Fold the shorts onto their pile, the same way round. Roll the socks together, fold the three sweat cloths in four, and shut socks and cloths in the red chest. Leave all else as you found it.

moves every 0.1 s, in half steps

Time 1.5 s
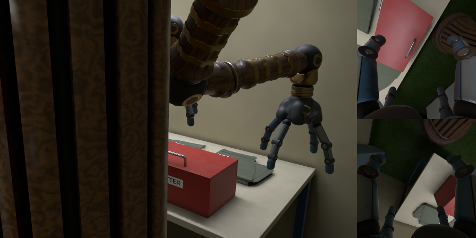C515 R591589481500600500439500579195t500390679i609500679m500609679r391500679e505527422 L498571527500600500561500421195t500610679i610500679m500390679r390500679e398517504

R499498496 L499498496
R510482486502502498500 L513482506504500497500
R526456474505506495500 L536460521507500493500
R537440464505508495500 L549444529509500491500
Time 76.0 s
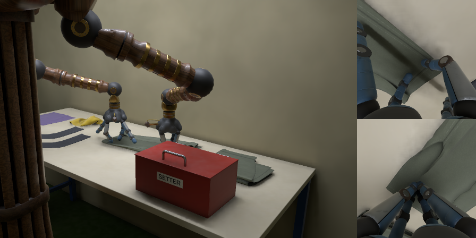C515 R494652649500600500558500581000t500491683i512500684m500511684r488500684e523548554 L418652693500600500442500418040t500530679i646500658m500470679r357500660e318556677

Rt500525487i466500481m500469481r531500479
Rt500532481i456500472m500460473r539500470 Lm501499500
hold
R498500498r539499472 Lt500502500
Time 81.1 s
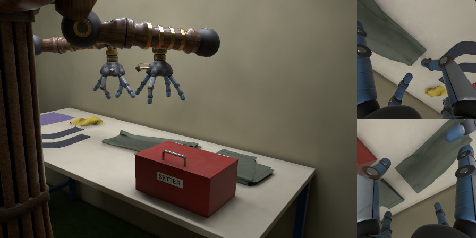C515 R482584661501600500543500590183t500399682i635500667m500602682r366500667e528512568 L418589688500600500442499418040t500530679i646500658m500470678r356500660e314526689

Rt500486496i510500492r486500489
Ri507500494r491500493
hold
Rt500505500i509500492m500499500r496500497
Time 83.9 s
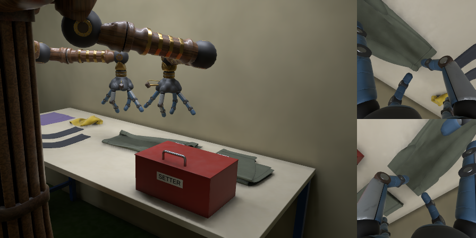C515 R493606667500600499550501587051t500462679i642500661m500533679r354500657e526523569 L428609693499600499442499418040t500530679i646500658m500470678r356500660e324535686

R505516503502502498500t500502499m500495499 L505512503
R505516503t500507496i501500499m500486494r504500504 L507512503
R507514505500502500500t500504500i504500496m500499500r500499500 L507514503
R507514505500502500500t500508498i503500498m500492497r503500502 L505514503
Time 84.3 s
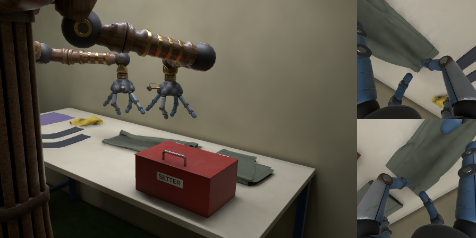C515 R495610669500600499551500586035t500470678i641500662m500525677r355500659e525526569 L430612694499600500442499418040t500530679i646500658m500470678r356500660e326536686

R505514503t500512495i499500500m500486493r504500503 L504514501
R507514503500502500500t500500501i504500496m500505502r497500497 L506514501
R507514503r492500493e494504511 L506514501
R507516503502502500500i505500496 L504514501
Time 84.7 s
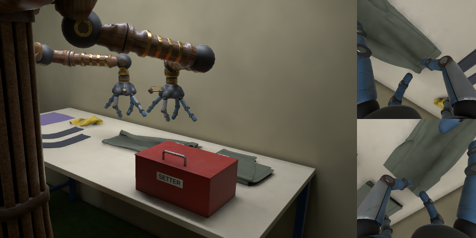C515 R497613670500600499552501586035t500472678i644500659m500527678r357500661e524527570 L432616694499600499442499418040t500530679i646500658m500470678r356500660e328537685

R507516503r495500496 L505514503
R507516503500502500500 L507514503
R507514503 L507514503
R507514503500502498500 L505514503
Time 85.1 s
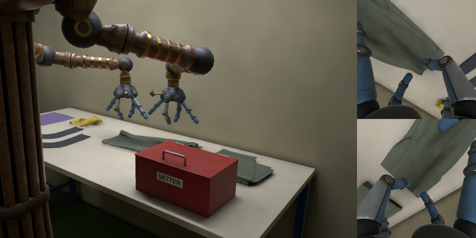C515 R499617671500600499553501585039t500471679i646500657m500530679r355500658e524529571 L433619695499600499442499418040t500530679i646500658m500470678r356500660e330539684

R507516503 L505512503
R507516503500502500500 L506512501
R507514503 L506514501
R505514503502502500500 L504514501
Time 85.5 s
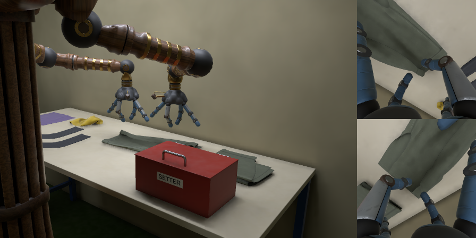C515 R501621672500600499554501584040t500471679i646500657m500530679r355500658e523531571 L435623696499600500442499418040t500530679i646500658m500470678r356500660e332540683

R505514503 L506514501
R507514503500502500500 L507514503e516500497
R507514505 L505514503
R505516505500502498500e490506514 L505512503
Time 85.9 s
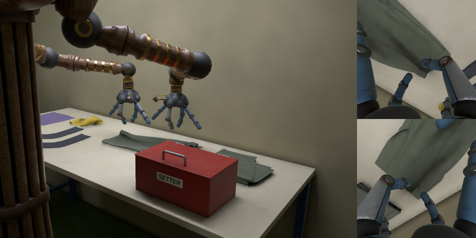C515 R503625673500600499555501583040t500471679i646500657m500530679r355500658e522533572 L437626697499600500442499418040t500530679i646500658m500470678r356500660e334541683

R505514503e492504511 L506514501
R507514503502502500500e492506513 L505514503
R507514503502502500500 L504512501
R507514503 L507512503
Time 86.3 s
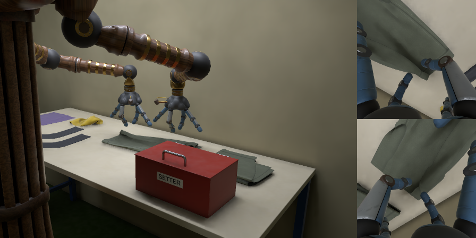C515 R504629674500600500556500583040t500471679i646500657m500530679r355500658e521534573 L439629698499600499442499418040t500530679i646500658m500470678r356500660e336542682

R507516503500502500500 L507514503
R507516503 L505514503
R507516503500502500500 L505514503
R505514503 L504514501
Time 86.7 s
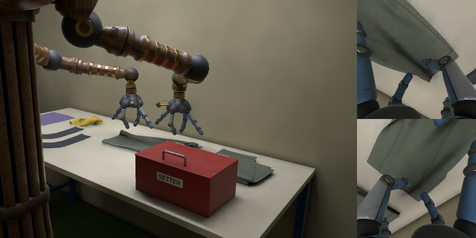C515 R506633675500600499558501582040t500471679i646500657m500530679r355500658e520536574 L441633699499600499442499418040t500530679i646500658m500470678r356500660e339544681

R502508502 L502508500
hold
hold
hold
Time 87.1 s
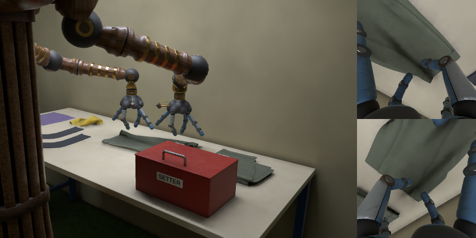C515 R507634675500600500558501582040t500471679i646500657m500530679r355500658e519537574 L441634699500600500442499418040t500530679i646500658m500470678r356500660e340544680

hold
R490516502 L498516500
R484532503 L500534500
R480540503 L500542500
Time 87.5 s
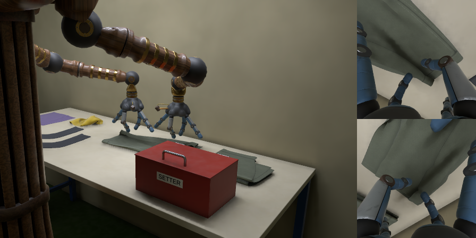C515 R505639676500600499558501582040t500471679i646500657m500530679r355500658e518539575 L441639699499600499442499418040t500530679i646500658m500470678r356500660e341546679

R482538503e481518521 L498540502
R482538503 L498538500
R482536503 L498536500e515512490
R488532500 L498532498e515510492
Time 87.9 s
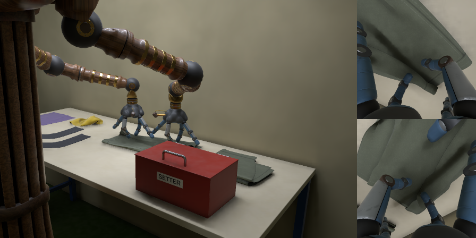C515 R502648677500600499558501582040t500471679i646500657m500530679r355500658e514544578 L441648700499600499442499418040t500530679i646500658m500470678r356500660e343550677

R496526499 L498526498
R498524498 L498524498
R498520498 L498522498
R498510498 L498512498
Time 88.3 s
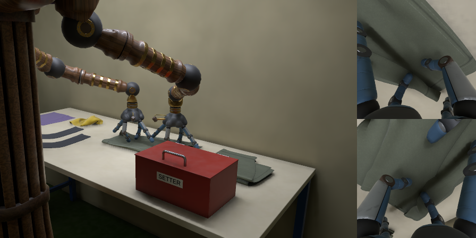C515 R502653677500600500558501582039t500471679i646500657m500529679r355500658e513547579 L442653700500600500442499418039t500530679i646500658m499471678r356500660e344552675

R498502498 Lm501500501
hold
Rm501500500
Rt500497500m501503500 Lt500503499m501496501
R500500500t500490500m501510500 L498502500t500510499m501489501
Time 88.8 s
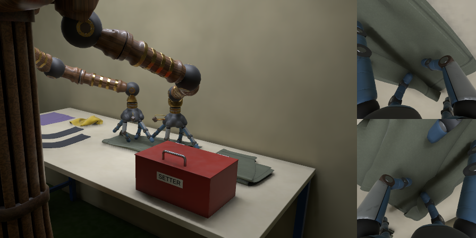C515 R502653677500600500558500582041t500469679i646500657m500530678r355500658e512547578 L442653700500600500442500418040t500531679i646500658m500471678r356500660e344553675

R500500502t500482499m501518500 L500502502t500517499m501481501
R501500504t500476499m501526500 L503502504t500524499m500472501
R501500506t500473499m500531500 L503500504t500527499m500466501
R503500504t500477499m500531499 L501500504t500526499m500465500
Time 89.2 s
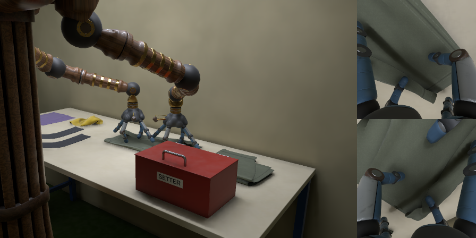C515 R502653678500600500558500582090t500444677i646500657m501554677r355500658e512547579 L442653701500600500442500418091t500558677i646500658m500447677r356500660e345552675

R503498504t500485500m500526500 L501500504t500518499m500471499
R501498504t500493501m500510501 L501500504t500506500m499490500r498500498
R501500504t500509501i497500502m500484500r502500502 L501500506t500488500i498500502m499518499r500500499
R503498504t500521498i494500506m500466496r506500505 L503500506t500477498i494500505m499536495r504500503
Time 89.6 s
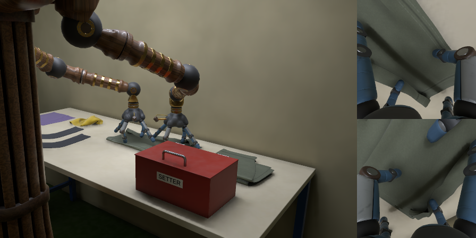C515 R503653679500600500558500582103t500439678i644500659m500562677r355500659e511547580 L443653702500600500442500418104t500563677i645500659m501439677r359500662e346552675

R501498504t500527495i493500506m500460491r507500506 L501500504t500473496i491500508m499541491r506500505
R501500504t500520495i492500506m500470492r508500506 L500500502t500481496i491500507r506500505
R501498504t500511498i492500506m500486497r508500506 L501498504t500489499i492500506m500513498r505500504
R501496504t500488505i507500494m500520508r493500494 L503496504t500510505i508500493m500477509r495500496
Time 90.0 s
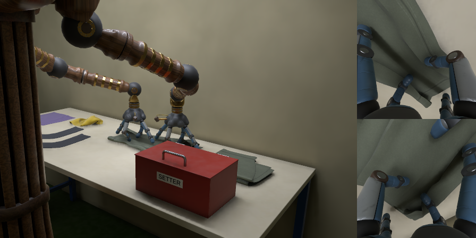C515 R504653680500600500558501582045t500463673i636500666m500528670r365500666e511547581 L444653703499600500442499418048t500540674i635500667m500473670r367500668e348552674

R501496504t500480506m500530509 L503496504t500521507m500469510
R503496504 L501498504t500523505
R503498504t500489501m499515502 L501498504t500517502m500485502r495500496
R501500504t500493500m499509501 L501500504m500490501r495500496
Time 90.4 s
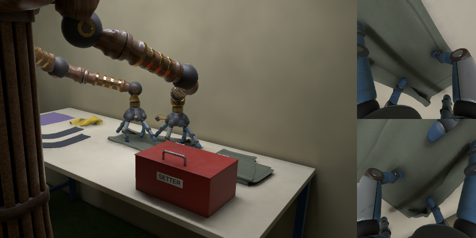C515 R505653681500600500558500582092t500443679i646500658m500555678r354500658e510547583 L445653704499600500442499418098t500564680i645500658m500446678r362500664e349552674

R501500504m499507501 L501502506m500491501r495500496
R503498504m500507501 L501500506t500501500m500491501r495500496
L501500504t500499500m500490502r495500495
R500500502 Lt500498499m500491501
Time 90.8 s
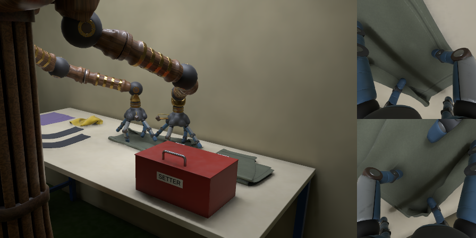C515 R506653682500600500558500582099t500440679i646500658m500559679r354500658e509547583 L445653705500600500442499418103t500565680i645500658m500442678r358500661e350552674

R498500500t500500501 Lt500496499r496500496
Lt500496499
Rt500501501 Lt500496499m500495501
Rm501503501 Lt500496500
Lt500496500m500497501
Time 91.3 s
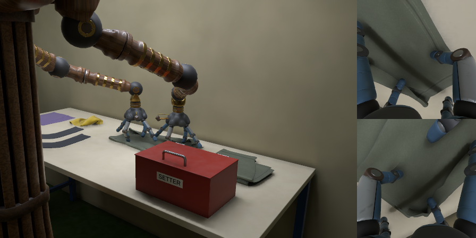C515 R506653682500600500558500582099t500441679i646500658m499559679r354500658e509547584 L445653705500600500442500418101t500560679i645500658m500439679r358500661e350552674

Rm501502501 Lm500498501r495500496
Rt500501499 Lt500498500
Rt500500499 Lt500501500m499497501
R498500500t500493499m501509500 L498500502t500508500m499490501r499500499
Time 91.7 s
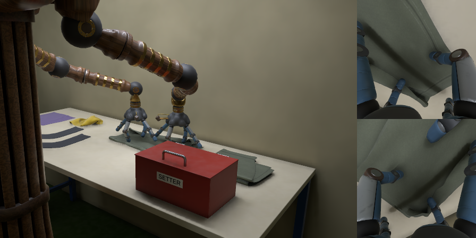C515 R506653682500600500558500582098t500442679i646500658m500559679r354500658e509547584 L445653705500600500442500418098t500558679i645500658m500439679r354500657e350552674

R500500502t500485499m501516500 L501500504t500516500m499483501
R501500504t500478499m501524499 L501502504t500523500m499475500
R503500506t500474499m501529499 L501502504t500528499m500468498
Rt500476499m500532497e491494518 L501500504t500534497m500460496
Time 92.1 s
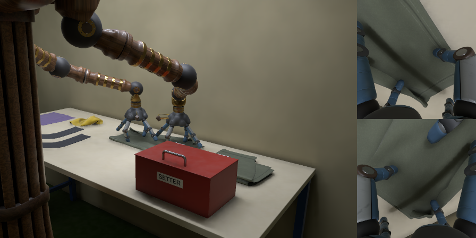C515 R506653683500600500558500582137t500420678i646500658m501578679r354500658e509547585 L446653706500600500442500418126t500573679i646500658m500428679r353500657e351551674

R503498504t500488500m500529496 L500502502t500532496m500462494
R503498504t500498501m499521496 L500502502t500527496m500467494
R501498504m499511498 L500498502m500490498
R501496504t500504501m499491502 L501496504t500491502m500506503
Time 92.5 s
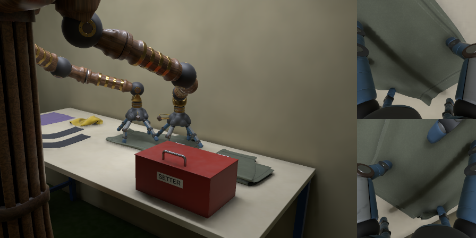C515 R507653685500600500558501582178t500409678i646500658m501606675r354500658e508546586 L447653707500600500442499418195t500605675i646500658m500390674r353500657e353551673

R501496504m499484504 L501498504t500474504i497500502m500524506r503500503
R501498504t500511501i498500502m500480505r502500501 L500498502t500465503i492500506m500536506r507500506
R501498504t500519500i493500506m500473504r505500504 L501498504t500465500m500543503r507500506
R503498504t500525500m500466502r508500506 L501498504i492500506m500534500r508500506
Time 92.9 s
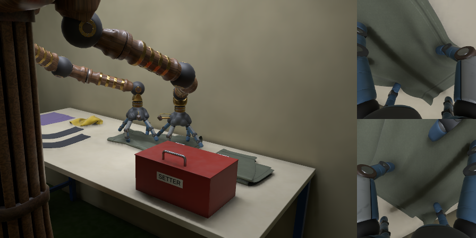C515 R508653686500600499558501582148t500419679i644500659m500586680r357500660e507546587 L448653709500600500442500418131t500572679i639500662m500421680r359500662e355551673

R503498504t500520499i492500506m500471500r508500506 L501500504i492500506r508500506
R501498504t500513499i492500506m500481498r508500506 L499502504t500492499i492500505m500510498r508500506
R500498502t500511498i492500506m500490497r508500506 L499500504t500494499i492500505m500502498r508500505
R502498502t500517498i492500505m500489496r508500505 L501500504i492500505m500498499r508500505
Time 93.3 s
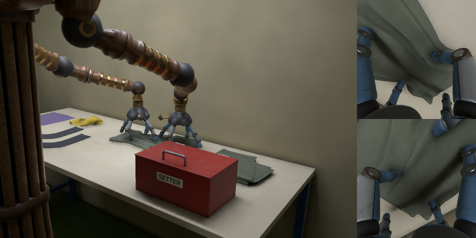C515 R509653687500600500558501582100t500439678i634500667m500559679r366500667e506546588 L449653710500600500442499418097t500558677i630500669m500441679r368500668e356551672

R503498504t500513499i492500505m500494498r508500505 L501500504t500489500i492500504m500504499r508500505
R501498504i492500505m500497499r508500505 L501498504t500492501i493500504m500502500r508500505
R499498504t500503501i492500504m500500501r507500504 L501498504t500495501m500501500r505500503
R501498504i497500501r502500502 L501500504t500497500i502500499m500501500r499500499
